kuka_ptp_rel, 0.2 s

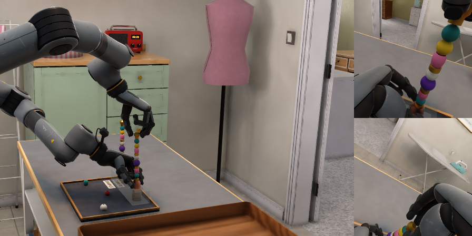R joints 111 53 -107 91 -100 62 -100, 620 -89 229, -1 -1 -100, 96 -27 -1, 18, tips 17 30 123, 25 65 125, 6 65 125, -13 41 63. L joints 53 31 -80 92 6 -56 148, 621 -84 64, 29 -65 -70, -85 -51 12, 10, tips 17 -27 124, 25 -63 125, 6 -45 64, -14 -43 56. Torso joints 707. Base. Camera 78 -1494 640, 42 88 -23, 90 -43 4

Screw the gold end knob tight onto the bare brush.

R: PTP_REL {A1 -3.55, A2 5.99, A3 1.85, A4 1.78, A5 3.77, A6 -11.56, A7 -22.93}
R: GRIP(18.6)
R: SET_ring({ring_x 0.1, ring_y -0.1, ring_z 1.0})
L: PTP_REL {A1 -0.07, A2 0.01, A3 -0.02, A4 -0.04, A5 -0.09, A6 0.08, A7 0.05}
L: GRIP(0.0)
